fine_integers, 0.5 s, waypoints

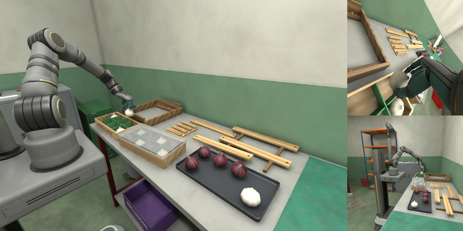R 438 208 886, 0 0 -100, 42 -91 1, 30, tips 12 10 104, 12 67 105, 5 37 53. Base. Camera 43 -596 1204, 62 69 -38, 73 -68 -4
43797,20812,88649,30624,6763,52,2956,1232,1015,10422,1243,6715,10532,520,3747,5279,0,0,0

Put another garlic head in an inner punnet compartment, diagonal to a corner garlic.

36458,33233,87771,29043,12006,81,1423,1276,2508,10225,1379,5262,10341,519,3698,5346,0,2,0
